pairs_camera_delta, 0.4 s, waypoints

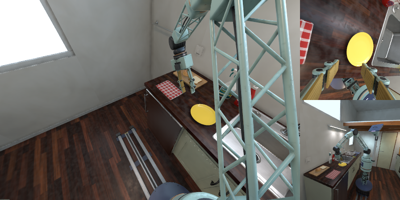R 282 -77 822, 32 89 33, 56 10 -82, 69. Base. Head 19 48. Camera 907, 0 -66 -75

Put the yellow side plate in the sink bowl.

position x=+54 y=+28 z=+54 rotation rx=-9.9 ry=+12.3 rz=-3.1 grip=-26 | base forward=+0 left=+0 turn_left=+0.0
